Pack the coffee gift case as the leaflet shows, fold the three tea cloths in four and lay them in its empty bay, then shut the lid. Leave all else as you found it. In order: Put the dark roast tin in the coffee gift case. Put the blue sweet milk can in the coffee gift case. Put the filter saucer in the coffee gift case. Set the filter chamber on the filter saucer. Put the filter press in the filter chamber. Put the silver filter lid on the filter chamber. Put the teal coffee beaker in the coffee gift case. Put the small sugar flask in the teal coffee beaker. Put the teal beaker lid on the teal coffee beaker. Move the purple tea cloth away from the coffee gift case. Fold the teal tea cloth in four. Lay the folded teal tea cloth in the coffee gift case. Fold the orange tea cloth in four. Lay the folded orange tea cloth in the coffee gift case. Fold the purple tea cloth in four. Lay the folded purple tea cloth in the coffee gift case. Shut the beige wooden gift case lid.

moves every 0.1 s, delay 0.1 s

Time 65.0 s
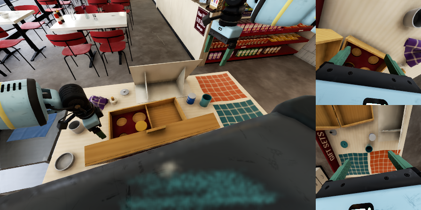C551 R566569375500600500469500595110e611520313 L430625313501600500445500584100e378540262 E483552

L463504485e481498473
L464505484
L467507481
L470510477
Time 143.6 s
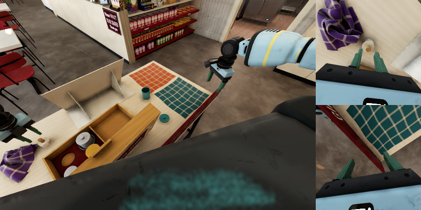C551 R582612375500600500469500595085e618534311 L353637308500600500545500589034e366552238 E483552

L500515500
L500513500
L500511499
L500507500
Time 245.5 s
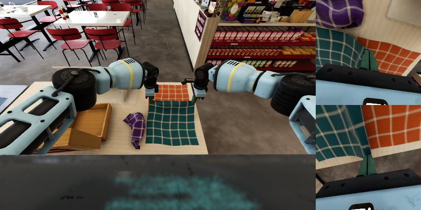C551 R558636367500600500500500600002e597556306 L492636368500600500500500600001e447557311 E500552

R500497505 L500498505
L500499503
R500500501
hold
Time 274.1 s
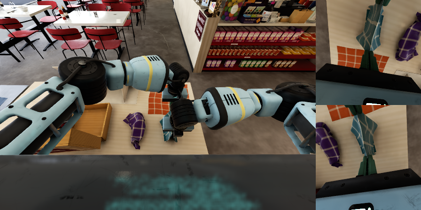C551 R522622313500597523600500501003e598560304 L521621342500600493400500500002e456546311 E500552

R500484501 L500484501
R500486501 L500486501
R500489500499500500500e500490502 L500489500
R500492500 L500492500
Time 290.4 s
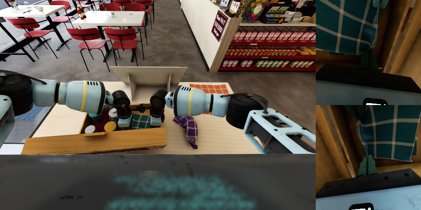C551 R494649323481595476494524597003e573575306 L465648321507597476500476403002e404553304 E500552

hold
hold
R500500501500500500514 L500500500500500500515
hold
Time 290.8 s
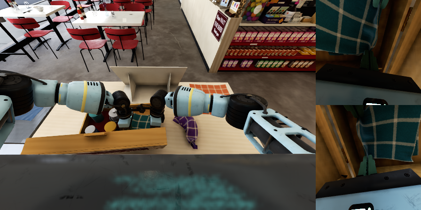C551 R494649323481595475494524597009e573575306 L465649321507597476500476403008e404553304 E500552

hold
hold
R500499499 L500499499
R500497498 L500497498499500499500
R500494497 L500494497
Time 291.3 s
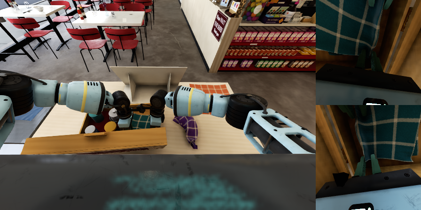C551 R494648322481595475494524597017e573575306 L465648320507597476500476403017e404553304 E500552

R500492497 L501491497500500500500
R501488498501499500500 L501487499501500500500
R500484500502499501500 L500484501502500500500
R500481502502500500500 L499481502502501500500
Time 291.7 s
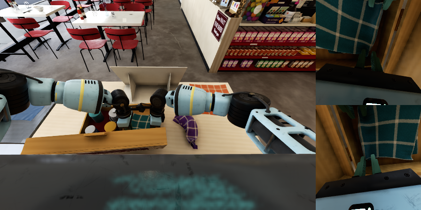C551 R495644321481595476493523597017e575573307 L466644319508597477500477403017e402550303 E500552

R501478504503501499500e504484505 L499478505502501500500e497483499
R502476507504501499500e504481506 L498476508503502500500
R504474510504501498500 L497474511505503501500
R505473511504501497500 L496473512505504501500
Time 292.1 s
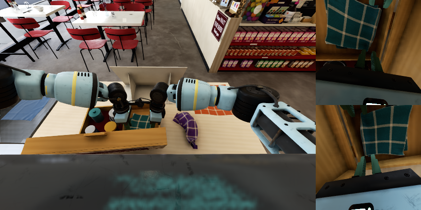C551 R495634324482597481494518598017e577565309 L465634322507598481498481402017e400542302 E500552

R504471511505501497500 L496471513505505500500
R505472511505501496500 L495472513505505500500
R505472511505501496500 L495472513505504501500
R505473511505501497500 L496473513505504501500
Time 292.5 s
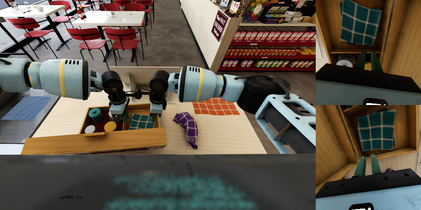C551 R497622329487598489497511599017e577557311 L463621328505599489491489401017e398535301 E500552

R505476510505502497500 L496476512505504500500
R504479509504501497500 L497479510504503500500
R503481508503501498500 L497481509503503501500
R502484507503501498500e500486501 L497484508503503501500
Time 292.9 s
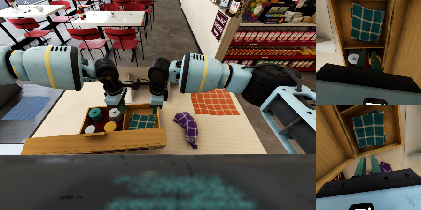C551 R499611333491599496499504600017e578551312 L461611333504600495486496401017e396530299 E500552

R503488505e500487501 L498487506502502500500
R502490504502500499500e500491500 L499490504502501500500
R501493503502500499500 L499492504502501500500
R500495502 L499495503
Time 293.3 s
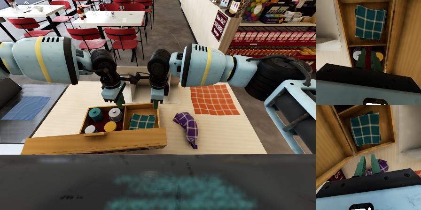C551 R500606336492600500500500600017e577547312 L461606335504600499483499401017e395528298 E500552

hold
L500500500
hold
hold
B500498500
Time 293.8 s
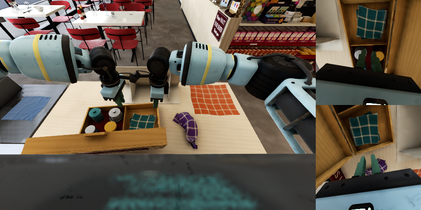C551 R500605336493600500500500600017e577547312 L460605336504600499482500402017e395528298 E500552

B500495500
R501500500 B500489500
B500483500
B500478500
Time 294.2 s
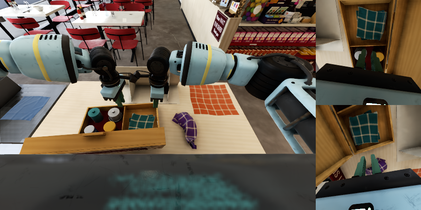C551 R500605336493600500500500600017e578547312 L461605336504600499482500402017e396528298 E500552

B500474499
B501471499
B501468500
B500465500
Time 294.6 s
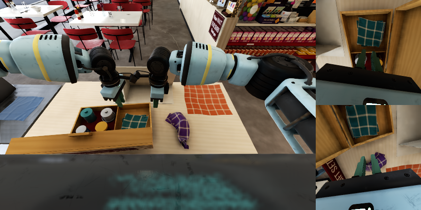C551 R500605336493600500500500600017e579547312 L460605336504600499482500402017e397528298 E500552

B500464500
B500465500
B500466500
B500468499
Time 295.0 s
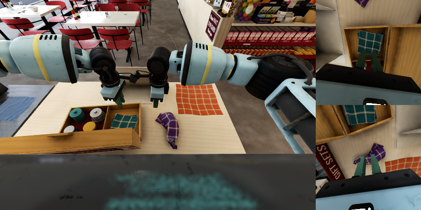C551 R500605336493600500500500600017e579547312 L460605336504600499482500402017e397528298 E500552

B501470499
B501474500
B500478500
B500483500
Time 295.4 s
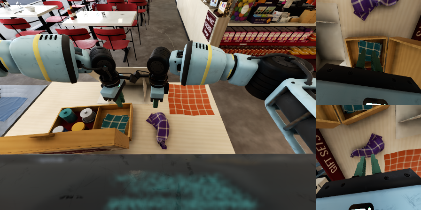C551 R500605336493600500500500600017e578547312 L460605336504600499482500402017e396528298 E500552

B500489500
B500495500
hold
B500499500
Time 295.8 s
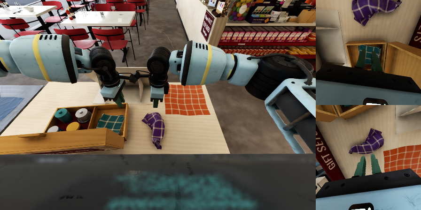C551 R500605336493600500500500600017e577547312 L460605336504600499482500402017e395528298 E500552

hold
B500497500
B500496500
B500495500
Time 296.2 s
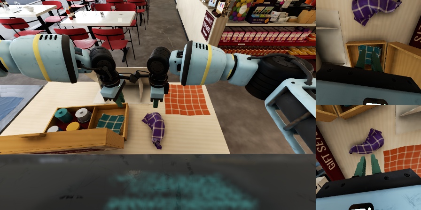C551 R500605336493600500500500600017e578547312 L460605336504600499482500402017e396528298 E500552

B500494500
B500493500
B500493500
B500493500
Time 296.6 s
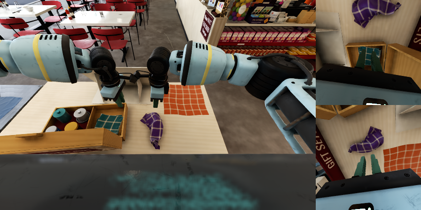C551 R500605336493600500500500600017e578547312 L460605336504600499482500402017e396528298 E500552

B500492500
B500491500
B500490500
B500490499
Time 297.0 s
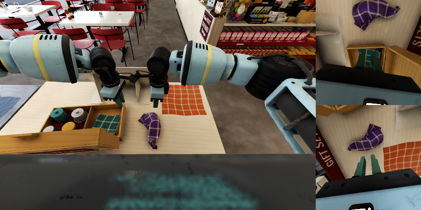C551 R500605336493600500500500600017e578547312 L460605336504600499482500402017e396528298 E500552

B500490499
B500490500
B500490500
B501489500
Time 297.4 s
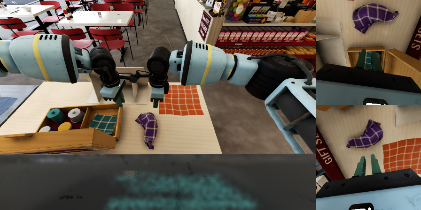C551 R500605336493600500500500600017e578547312 L460605336504600499482500402017e396528298 E500552

B501489500
B500489500
B500490500
B500490500
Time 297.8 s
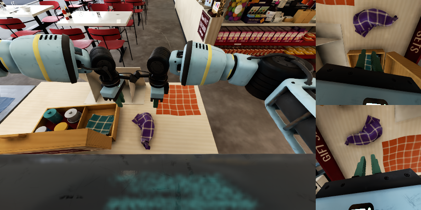C551 R500606336493600500500500600017e578547312 L460605336504600499482500402017e396528298 E500552

B500490500
B500490500
B500491500
B500492500
